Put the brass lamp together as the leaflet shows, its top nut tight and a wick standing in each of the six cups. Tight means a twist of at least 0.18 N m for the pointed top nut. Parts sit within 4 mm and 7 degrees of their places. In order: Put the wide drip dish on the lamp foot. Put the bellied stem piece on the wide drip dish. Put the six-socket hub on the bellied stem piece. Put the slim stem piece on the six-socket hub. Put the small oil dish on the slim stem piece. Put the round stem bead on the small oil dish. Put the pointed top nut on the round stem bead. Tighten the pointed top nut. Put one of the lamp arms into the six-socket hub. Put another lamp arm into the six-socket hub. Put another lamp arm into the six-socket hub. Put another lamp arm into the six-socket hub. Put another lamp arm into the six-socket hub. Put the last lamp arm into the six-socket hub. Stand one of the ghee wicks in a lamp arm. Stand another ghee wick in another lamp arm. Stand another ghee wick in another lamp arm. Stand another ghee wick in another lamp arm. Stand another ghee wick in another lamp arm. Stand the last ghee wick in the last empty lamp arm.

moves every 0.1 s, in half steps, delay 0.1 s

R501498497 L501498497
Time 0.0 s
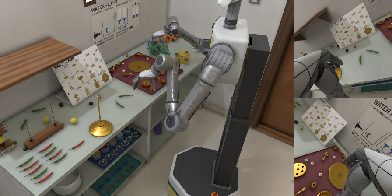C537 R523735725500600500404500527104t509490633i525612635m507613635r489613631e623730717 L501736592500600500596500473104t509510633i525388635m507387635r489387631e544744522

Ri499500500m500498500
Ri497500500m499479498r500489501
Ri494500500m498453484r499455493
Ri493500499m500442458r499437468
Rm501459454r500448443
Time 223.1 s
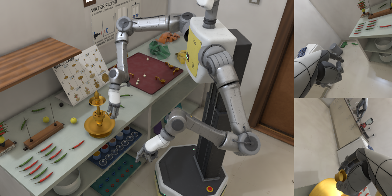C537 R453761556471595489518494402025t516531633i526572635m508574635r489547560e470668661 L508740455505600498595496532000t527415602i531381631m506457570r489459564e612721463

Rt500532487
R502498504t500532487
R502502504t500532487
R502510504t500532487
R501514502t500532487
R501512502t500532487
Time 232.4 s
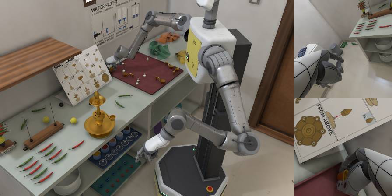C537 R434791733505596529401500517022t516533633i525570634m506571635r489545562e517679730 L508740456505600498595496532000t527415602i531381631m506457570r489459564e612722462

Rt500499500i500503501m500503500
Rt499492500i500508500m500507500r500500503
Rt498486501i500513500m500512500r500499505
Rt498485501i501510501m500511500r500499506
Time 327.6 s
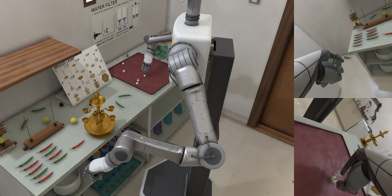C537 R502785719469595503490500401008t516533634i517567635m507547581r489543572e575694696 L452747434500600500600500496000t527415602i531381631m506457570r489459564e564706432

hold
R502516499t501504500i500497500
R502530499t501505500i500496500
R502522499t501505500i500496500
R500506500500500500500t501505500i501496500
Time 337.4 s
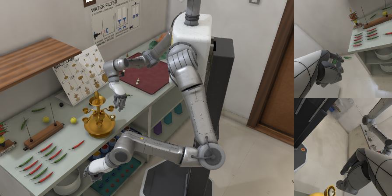C537 R463747559480595477562494421008t516533634i517568635m507547580r489543571e510718649 L452747434500600500600500496000t527415602i531381631m506457570r489459564e564706432

R527498620506510493500e554484579
R523502622506510493500e554478579
R523506622506510493500e558474577
R523512622506510493500e559470572
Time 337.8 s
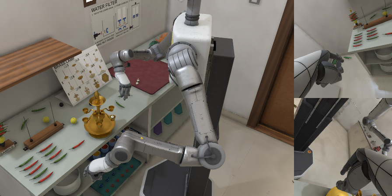C537 R469747588483597483554495416008t516533634i517568635m507547580r489543571e526714671 L452747434500600500600500496000t527415602i531381631m506457570r489459564e564706432

R523514622506510493500e560466567
R523518622507510492500e559464561
R522522620507510492500e556464554
R522524620506510493500e556464549
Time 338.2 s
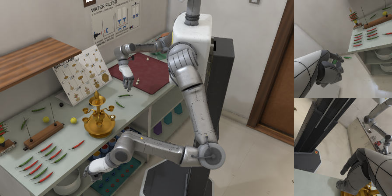C537 R473750611486598488548496412008t516533634i517568635m507547580r489543571e537708682 L452747434500600500600500496000t527415602i531381631m506457570r489459564e564706432

R521526618506510493500e552464542
R522528615506510493500e547466535
R522532615506510495500
R521536613506510495500
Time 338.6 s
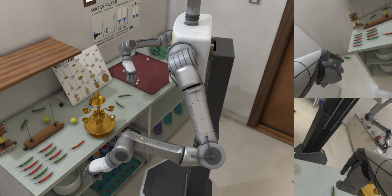C537 R478756638490599492541496409008t516533634i517568635m507547580r489543571e549701691 L452747434500600500600500496000t527415602i531381631m506457570r489459564e564706432

R521538613506510493500
R521538613506510493500
R521542612506510493500
R520544610506510493500
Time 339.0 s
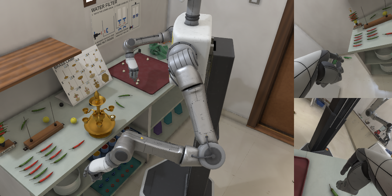C537 R482765663495600495533497406008t516533634i517568635m507547580r489543571e556695696 L452747434500600500600500496000t527415602i531381631m506457570r489459564e564706432

R521546607506508495500
R519550599506508495500
R517556585505508496500
R511556557505506496500
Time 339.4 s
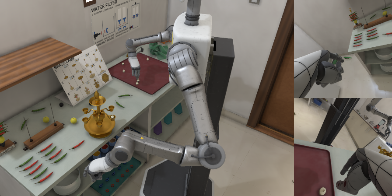C537 R487778688499600498526498403008t516533634i517568635m507547580r489543571e554694697 L452747434500600500600500496000t527415602i531381631m506457570r489459564e564706432

R505548526504502498500
R501530506
R502514499
hold
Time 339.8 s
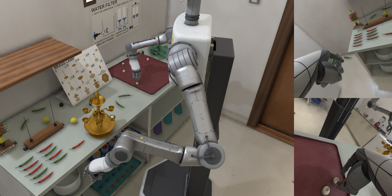C537 R487785692500600499525499403008t516533634i517568635m507547580r489543571e551697694 L452747434500600500600500496000t527415602i531381631m506457570r489459564e564706432

hold
hold
hold
R501498497
hold
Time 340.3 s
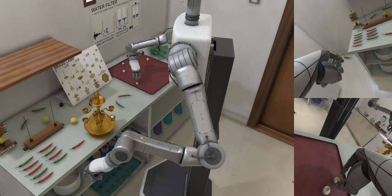C537 R487785692500600500525500403008t516533634i517568635m507547580r489543571e551697694 L452747434500600500600500496000t527415602i531381631m506457570r489459564e564706432

R501498497
hold
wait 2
R501516497t501504500i500497500
R501530497t501505500i500496500
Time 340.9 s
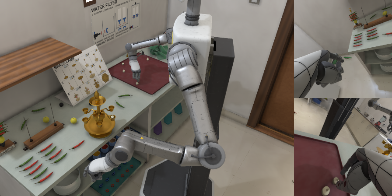C537 R487785692500600500525500403008t516533634i517568635m507547580r489543571e551697694 L452747434500600500600500496000t527415602i531381631m506457570r489459564e564706432

R501520497502500499500t501505500i500496500
Rt501505500i501496500
R502498499t501504500i501496500
Rt501504500i501496500
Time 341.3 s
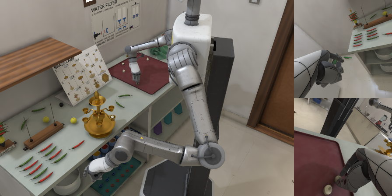C537 R487790691500600500525500403001t517539634i517564635m507547580r489543571e549699692 L452747434500600500600500496000t527415602i531381631m506457570r489459564e564706432

Rt501504500i500496500
Rt501504500i500496500
Rt500501500i500499500
Rt501505498i501495498m500500498r500500499
